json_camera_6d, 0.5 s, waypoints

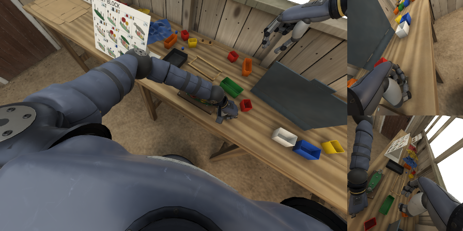R 328 -230 428, 0 41 91, -68 -67 30, 24, tips 15 27 124, 23 66 126, 6 66 125, -10 40 66, -22 39 59. L 270 14 688, 0 41 91, -100 -5 3, 4, tips 18 -32 106, 19 -59 107, 6 -43 71, -10 -40 63, -21 -39 57. Base. Head 20 66. Camera 1479, 0 -41 -91
{"right": {"position": [0.328, -0.230, 0.428], "rotation": [-0.730, 0.624, -0.279, -0.683, -0.667, 0.297], "gripper": 0.024, "thumb": [0.015, 0.027, 0.124], "index": [0.023, 0.066, 0.126], "middle": [0.006, 0.066, 0.125], "ring": [-0.010, 0.040, 0.066], "little": [-0.022, 0.039, 0.059]}, "left": {"position": [0.270, 0.014, 0.688], "rotation": [-0.054, 0.910, -0.411, -0.999, -0.047, 0.026], "gripper": 0.004, "thumb": [0.018, -0.032, 0.106], "index": [0.019, -0.059, 0.107], "middle": [0.006, -0.043, 0.071], "ring": [-0.010, -0.040, 0.063], "little": [-0.021, -0.039, 0.057]}, "base": [0.000, 0.000, 0.000], "head": [0.340, 1.150]}

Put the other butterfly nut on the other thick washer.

{"right": {"position": [0.328, -0.230, 0.428], "rotation": [-0.730, 0.624, -0.279, -0.683, -0.667, 0.297], "gripper": 0.024, "thumb": [0.015, 0.028, 0.124], "index": [0.023, 0.066, 0.126], "middle": [0.007, 0.066, 0.125], "ring": [-0.010, 0.040, 0.066], "little": [-0.021, 0.039, 0.059]}, "left": {"position": [0.269, 0.006, 0.671], "rotation": [-0.053, 0.910, -0.410, -0.999, -0.048, 0.025], "gripper": 0.000, "thumb": [0.018, -0.035, 0.105], "index": [0.019, -0.056, 0.106], "middle": [0.007, -0.043, 0.066], "ring": [-0.010, -0.040, 0.060], "little": [-0.021, -0.040, 0.054]}, "base": [0.000, 0.000, 0.000], "head": [0.340, 1.150]}
